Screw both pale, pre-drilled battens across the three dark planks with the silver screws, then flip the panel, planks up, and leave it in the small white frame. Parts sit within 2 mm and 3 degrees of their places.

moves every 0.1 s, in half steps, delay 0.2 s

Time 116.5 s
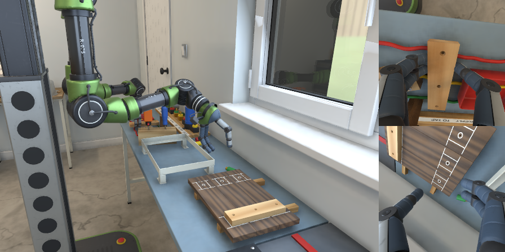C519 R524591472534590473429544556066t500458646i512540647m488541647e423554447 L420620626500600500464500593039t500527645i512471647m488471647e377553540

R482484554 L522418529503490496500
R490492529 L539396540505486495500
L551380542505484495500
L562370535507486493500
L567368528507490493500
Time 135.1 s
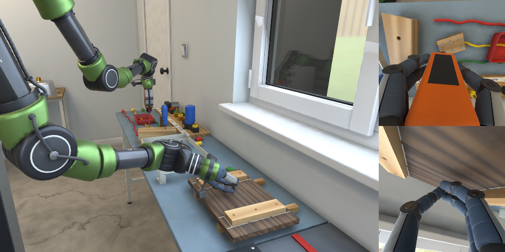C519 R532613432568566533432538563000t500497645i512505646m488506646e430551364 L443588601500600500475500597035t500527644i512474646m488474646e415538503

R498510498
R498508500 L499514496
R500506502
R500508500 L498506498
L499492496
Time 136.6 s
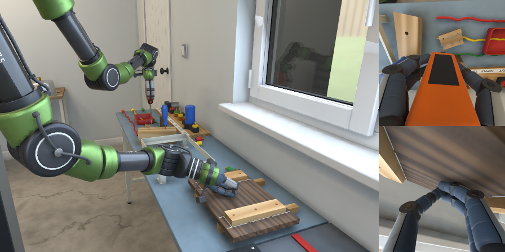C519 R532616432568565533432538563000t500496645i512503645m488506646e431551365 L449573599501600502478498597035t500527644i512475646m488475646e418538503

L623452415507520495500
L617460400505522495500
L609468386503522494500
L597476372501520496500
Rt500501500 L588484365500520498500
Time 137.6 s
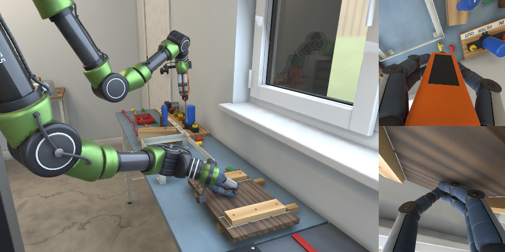C519 R532616432568565533432538563000t500495644i512503644m488505646e431551365 L494561553507600506508493599035t500527644i512475646m488475646e428544482

Ri500503501 L544514345495518507500
L546514345495520507500
L548514345497520508500
L552514346497520506500
L554512348497520504500
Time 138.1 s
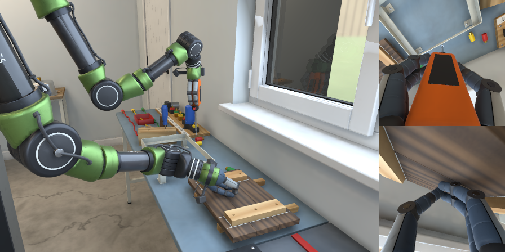C519 R532616432568565533432538563000t500495644i512503644m488505646e431551365 L506565515502600502524497597035t500527644i512475646m488475646e428547467

L556508348497520504500
L554506348498522502500
L552504348498522502500
L549504354496522499500
L540506372496518497500
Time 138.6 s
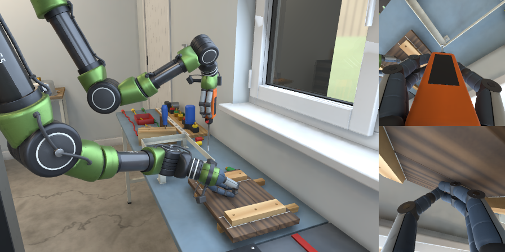C519 R532616432568565533432538563000t500495644i512503644m488505646e431551365 L519568480499600502540499592035t500527644i512475646m488475646e434546457

Ri500503502 L531508399498514498500
L520518434498508498500
L511524465
L504520486498502500500
hold
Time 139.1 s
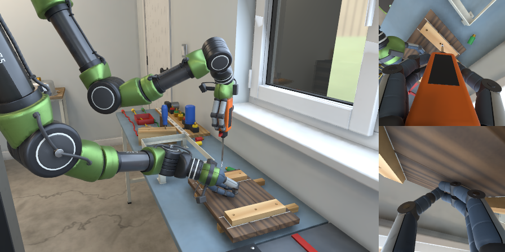C519 R532616432568565533432538563000t500495644i512503644m488505646e431551365 L527571456500600501550500587035t500527644i512475646m488475646e437544450

Rt500501500
hold
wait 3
L498496502
hold
hold
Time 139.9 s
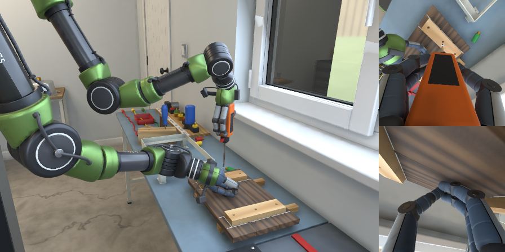C519 R532616432568565533432538563000t500495644i512503644m488505646e431551365 L527573455500600500551500586035t500527644i512475646m488475646e437544450

L498498500t500466485i500529488
hold
hold
L496500499
L493506503
L493510503500500498500
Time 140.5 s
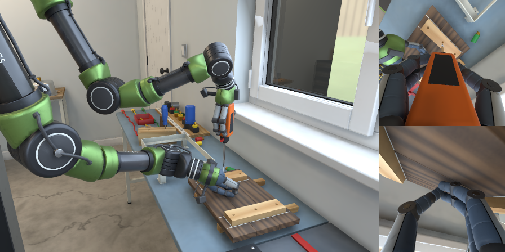C519 R532616432568565533432538563000t500495644i512503644m488505646e431551365 L527574456500600500551500586035t500527644i512475646m488475646e437544450

L494512501
L496512499
L498512500
L500514500
L498514500
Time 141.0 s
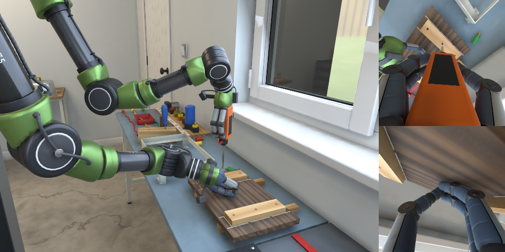C519 R532616432568565533432538563000t500495644i512503644m488505646e431551365 L526577456500600500550500586035t500527644i512475646m488475646e435545451

L498514500
L498512498
L498512498
L498512498
L498514500
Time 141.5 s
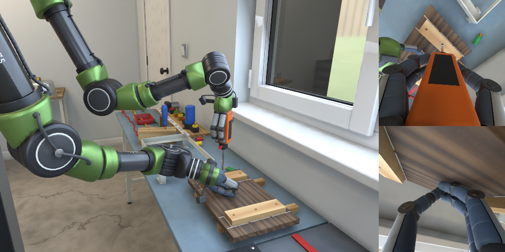C519 R532616432568565533432538563000t500495644i512503644m488505646e431551365 L526580456500600500550500586035t500527644i512475646m488475646e434545451

L498514500
L498514500
L496516501
L494518501
L494518499
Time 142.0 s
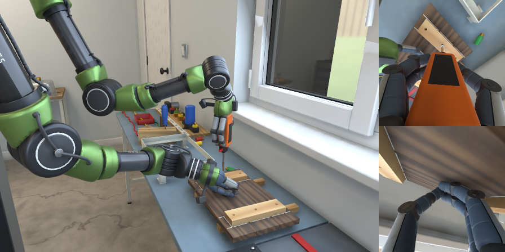C519 R532616432568565533432538563000t500495644i512503645m488505646e431550366 L527583456501600500551499586035t500527644i512475646m488475646e434546451

L496520497
L497520495
L499520496t500465484i500528490
L500520498
L500518500
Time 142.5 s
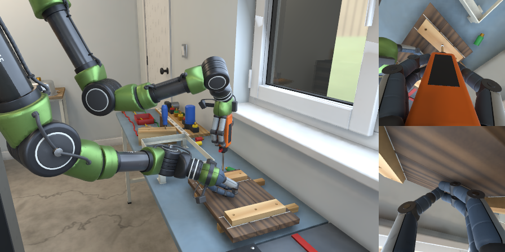C519 R532616432568565533432538563000t500495644i512503645m488505646e431550366 L526583456501600500550499586035t500527644i512475646m488475646e434546451

L500518500
L500518502
L497518504
hold
L495518503
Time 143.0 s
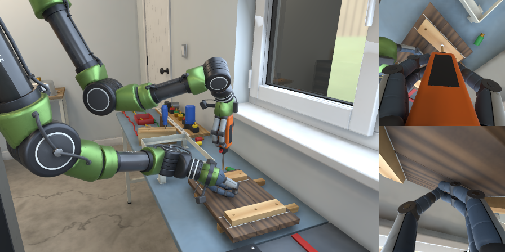C519 R532616432568565533432538563000t500495644i512503645m488505646e431550366 L527583456500600500550499587035t500527644i512474646m488475646e435545451

L494518501
L494518499
hold
hold
hold
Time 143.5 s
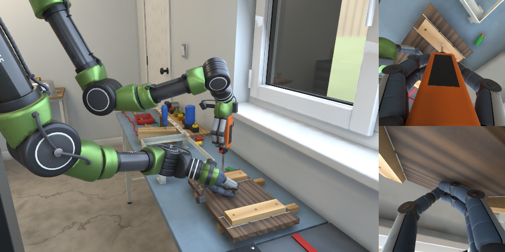C519 R532616432568565533432538563000t500495644i512503645m488505646e431550366 L527584456501600500550500587035t500527644i512474646m488475646e434545451

hold
hold
hold
L496516499
L496518499
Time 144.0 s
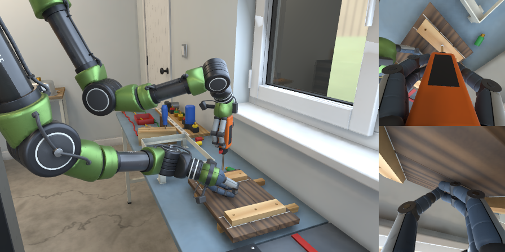C519 R532616432568565533432538563000t500495644i512503645m488505646e431550366 L527584456501600500550500587035t500527644i512474646m488475646e434546451

hold
L496518499
L498520500
hold
hold
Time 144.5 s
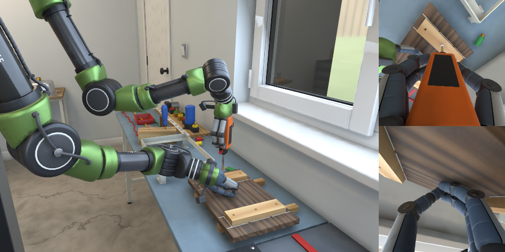C519 R532616432568565533432538563000t500495644i512503645m488505646e431550366 L527584456501600500550499587035t500527644i512474646m488475646e434546451

hold
hold
L496520499
hold
hold
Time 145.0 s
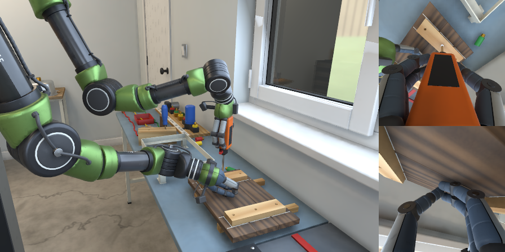C519 R532616432568565533432538563000t500495644i512503645m488505646e431550366 L527585456500600500550500587035t500527644i512474646m488475646e434545451

hold
hold
L496520499
hold
hold
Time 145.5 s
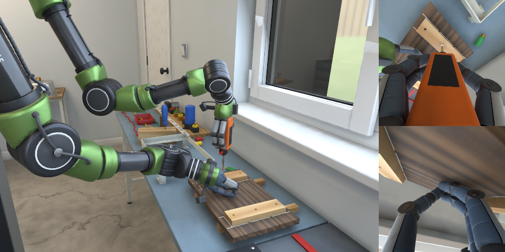C519 R532616432568565533432538563000t500495644i512503645m488505646e431550366 L527585456501600500550500587035t500527644i512474646m488475646e434545451

hold
hold
hold
hold
hold
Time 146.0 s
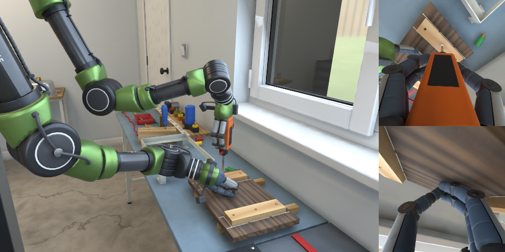C519 R532616432568565533432538563000t500495644i512503645m488505646e431550366 L527585456501600500549499587035t500527644i512474646m488475646e434545451

hold
L496520499
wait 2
L496504499
L496490499
L498474500
L495462503
L491458521500498500500
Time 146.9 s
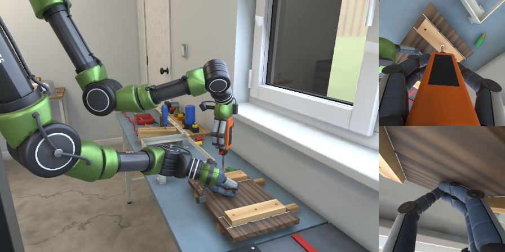C519 R532616432568565533432538563000t500495644i512503644m488505646e431551366 L527585456500600500550500587035t500527644i512474646m488475646e434546451

L483464546500494500500
L474470583500488502500
L466474612500484502500
L456476635500482502500
L451478646500480500500
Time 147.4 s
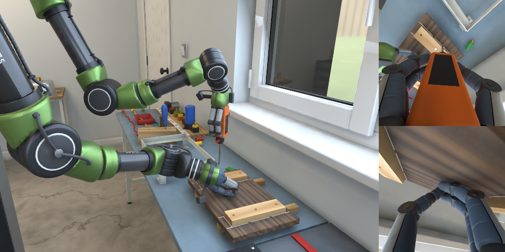C519 R532616432568565533432538563000t500495644i512503645m488505646e431551365 L524577466500600500546500589035t500527644i512474646m488475646e433546453

L446480652500478500500
L446480652500478500500
L448480652502480500500
L450478652502480498500
L452480655502480498500
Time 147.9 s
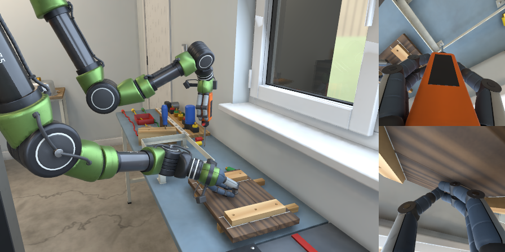C519 R532616432568565533432538563000t500495644i512503644m488505646e431551365 L512573500500600499531501595035t500527644i512474646m488475646e429547463

L454480655504480499500
L458482656504482499500
L460484656504482499500
L458486656505482497500
L452490653504482499500
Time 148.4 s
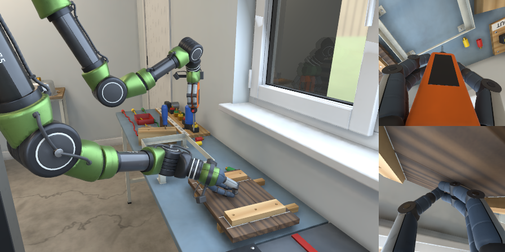C519 R532616432568565533432538563000t500495644i512503644m488505646e431551365 L502569536501600500516500599035t500527644i512474646m488475646e430545475

L444494650502482498500
L437498646502480498500
Ri500504502 L425504641502480498500
Rt500500499 L412510633502480500500
L400516621502478500500
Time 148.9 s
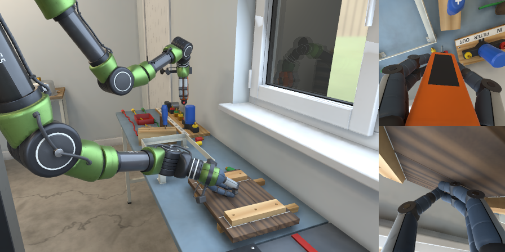C519 R532616432568565533432538563000t500495644i512503644m488505646e431551365 L488569575502600501500499600035t500527644i512474646m488475646e431537495

L389524609502478500500
Rt500501500 L379532594500476502500
L378538579500478502500
L391540557500480502500
L412540538500486502500
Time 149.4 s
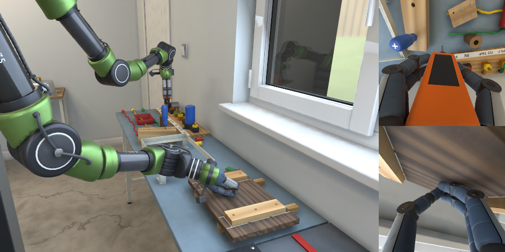C519 R532616432568565533432538563000t500494644i512503644m488505645e431551365 L463576600501600500482500598035t500527644i512474646m488475646e424533507

L445538520500490502500
L471536508
L490524501
hold
hold
